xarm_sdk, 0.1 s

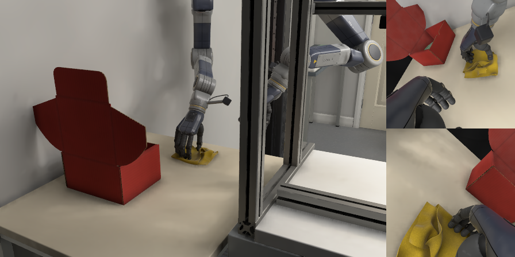R 392 -80 17, -2 0 -100, 100 1 -2, 59, tips 15 12 124, 21 86 125, 4 85 125, -13 84 122, -27 86 110. L 365 133 133, 0 0 -100, -67 74 0, 39, tips 15 -20 124, 21 -74 125, 4 -74 125, -13 -75 122, -28 -76 109. Base. Camera 1452 559 549, -81 -49 -34, -51 86 -3
right.set_servo_cartesian([391.8, -79.8, 17.3, -179.1, 0.1, 90.4])
right.set_gripper_position(518)
right.move_thumb(14.9, 11.9, 124.4)
right.move_index(20.7, 85.9, 125.1)
right.move_middle(4.2, 85.0, 124.8)
right.move_ring(-12.5, 84.4, 121.8)
right.move_little(-27.4, 86.1, 109.6)
left.set_servo_cartesian([365.0, 133.3, 132.9, 179.8, 0.0, -137.9])
left.set_gripper_position(348)
left.move_thumb(14.8, -19.8, 124.1)
left.move_index(21.2, -74.1, 125.5)
left.move_middle(3.9, -74.0, 125.5)
left.move_ring(-12.7, -75.2, 121.9)
left.move_little(-28.0, -76.5, 109.2)
base.move(0.0, 0.0, 0.0)

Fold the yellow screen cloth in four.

right.set_servo_cartesian([387.8, -80.3, 14.8, -178.9, 0.2, 90.5])
right.set_gripper_position(724)
right.move_thumb(14.8, -1.6, 123.4)
right.move_index(21.2, 95.8, 124.1)
right.move_middle(3.2, 95.0, 124.8)
right.move_ring(-12.5, 89.2, 121.7)
right.move_little(-27.0, 89.8, 108.6)
left.set_servo_cartesian([365.0, 133.2, 133.0, 179.8, 0.0, -137.9])
left.set_gripper_position(345)
left.move_thumb(15.0, -20.2, 124.2)
left.move_index(21.2, -73.3, 125.4)
left.move_middle(4.0, -74.1, 125.4)
left.move_ring(-12.6, -75.3, 121.8)
left.move_little(-28.0, -76.6, 109.2)
base.move(-0.2, 0.0, 0.0)
